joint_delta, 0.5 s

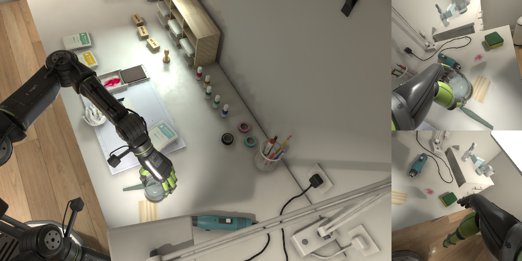R joints 116 4 -103 107 -104 80 -75, 419 79 186, 0 0 -100, 100 0 0, 96, tips 15 -12 123, 21 106 124, 4 106 125, -13 107 122, -28 104 102. L joints 35 86 -36 115 83 -52 22, 437 353 115, -3 -18 -98, -99 17 0, 62, tips 15 -13 125, 21 -91 126, 4 -90 125, -12 -85 121, -28 -86 109. Torso joints 315. Camera 607 -7 1112, -10 51 -85, 94 32 9

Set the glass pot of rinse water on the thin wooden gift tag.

R501500501500501501500500 L526438423534413515538485t501468493i499517500m501515498r500500500
